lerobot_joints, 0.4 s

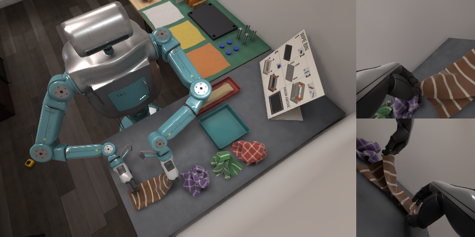R joints 41 51 -72 119 -31 -64 92, 525 -201 788, 58 1 -82, 82 0 58, 38, tips 15 22 124, 21 74 126, 4 75 125. L joints 89 8 -94 86 37 -77 86, 589 -22 846, 9 0 -100, -100 -1 -9, 0, tips 14 -47 122, 21 -53 125, 4 -48 122. Torso joints 235. Base. Camera 757 -40 1781, -40 19 -90, 51 86 -5
{"right_j1.pos": 40.7, "right_j2.pos": 51.1, "right_j3.pos": -72.4, "right_j4.pos": 119.1, "right_j5.pos": -31.3, "right_j6.pos": -64.0, "right_j7.pos": 92.5, "right_grip.pos": 39, "right_thumb_x.pos": 15.1, "right_thumb_y.pos": 21.7, "right_thumb_z.pos": 124.1, "right_index_x.pos": 21.2, "right_index_y.pos": 74.4, "right_index_z.pos": 125.6, "right_middle_x.pos": 4.1, "right_middle_y.pos": 74.7, "right_middle_z.pos": 125.3, "left_j1.pos": 89.4, "left_j2.pos": 8.5, "left_j3.pos": -94.4, "left_j4.pos": 85.5, "left_j5.pos": 36.8, "left_j6.pos": -77.2, "left_j7.pos": 86.2, "left_grip.pos": 0, "left_thumb_x.pos": 14.3, "left_thumb_y.pos": -47.3, "left_thumb_z.pos": 121.8, "left_index_x.pos": 21.1, "left_index_y.pos": -53.1, "left_index_z.pos": 125.0, "left_middle_x.pos": 4.2, "left_middle_y.pos": -47.7, "left_middle_z.pos": 122.0, "t1.pos": 235.2, "forward.pos": 0.0, "left.pos": 0.0, "turn_left.pos": 0.0}

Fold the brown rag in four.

{"right_j1.pos": 42.0, "right_j2.pos": 49.9, "right_j3.pos": -71.8, "right_j4.pos": 116.0, "right_j5.pos": -30.1, "right_j6.pos": -62.0, "right_j7.pos": 92.1, "right_grip.pos": 46, "right_thumb_x.pos": 15.3, "right_thumb_y.pos": 15.3, "right_thumb_z.pos": 125.3, "right_index_x.pos": 21.2, "right_index_y.pos": 74.6, "right_index_z.pos": 125.6, "right_middle_x.pos": 4.1, "right_middle_y.pos": 74.5, "right_middle_z.pos": 125.3, "left_j1.pos": 89.4, "left_j2.pos": 8.4, "left_j3.pos": -94.4, "left_j4.pos": 85.3, "left_j5.pos": 36.8, "left_j6.pos": -77.1, "left_j7.pos": 86.2, "left_grip.pos": 0, "left_thumb_x.pos": 17.8, "left_thumb_y.pos": -65.3, "left_thumb_z.pos": 113.1, "left_index_x.pos": 19.6, "left_index_y.pos": -37.7, "left_index_z.pos": 117.7, "left_middle_x.pos": 4.4, "left_middle_y.pos": -46.3, "left_middle_z.pos": 121.3, "t1.pos": 235.0, "forward.pos": 0.0, "left.pos": 0.0, "turn_left.pos": 0.0}
